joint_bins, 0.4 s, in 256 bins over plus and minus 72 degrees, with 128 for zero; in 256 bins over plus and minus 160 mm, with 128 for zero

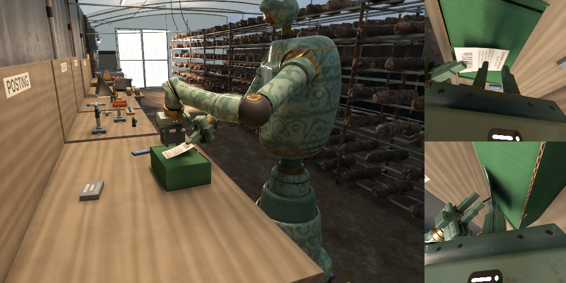R joints 35 3 -62 97 21 -44 -50, 456 184 122, 53 78 -34, -35 -17 -92, 0. L joints 64 52 -57 99 109 -98 4, 515 246 144, 13 -30 -94, 91 41 -1, 29. Torso joints 331. Base. Camera 359 1227 457, 1 -95 -30, -100 -1 0

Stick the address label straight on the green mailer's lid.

129 128 128 127 135 121 130 0 123 122 126 127 118 134 129 66 128 128 128 128
